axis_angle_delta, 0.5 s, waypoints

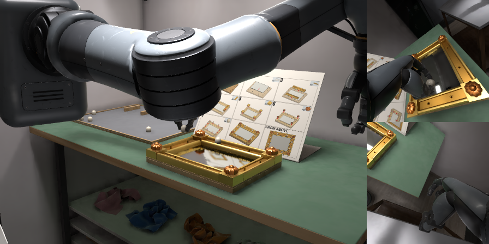R 455 -523 228, -43 -3 -90, 90 8 -43, 28, tips 17 16 108, 27 77 109, 6 44 74, -13 40 66. L 485 42 105, 0 -1 -100, -44 90 -1, 5, tips 16 -32 123, 25 -61 125, 6 -45 64, -13 -42 57. Base. Camera -112 -860 393, 53 81 -25, 84 -55 1

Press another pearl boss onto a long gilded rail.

right position: 0.0 0.0 0.0; rotation: 0.98 -0.04 -0.21 0.1; gripper: 2.8; thumb: 0.1 -0.1 0.0; index: 0.0 0.0 0.0; middle: 0.0 0.0 -0.1; ring: 0.0 0.0 0.0
left position: -2.4 -12.3 0.0; rotation: -0.03 -0.06 1.00 3.9; gripper: 0.0; thumb: 0.3 -1.0 -0.3; index: -0.1 1.0 -0.3; middle: 0.0 0.0 0.0; ring: 0.0 -0.1 0.0
base: 0.0 0.0 0.0
